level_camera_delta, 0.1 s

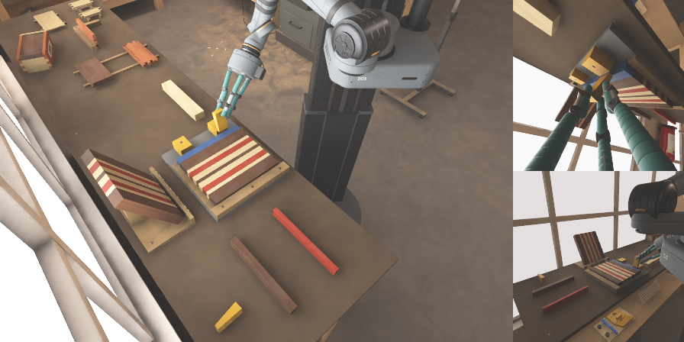R -111 757 855, -43 67 -61, 66 69 30, 26. Base. Camera 863, 0 78 62, 100 0 0

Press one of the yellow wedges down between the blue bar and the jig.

R499503501503500502497 B500500500
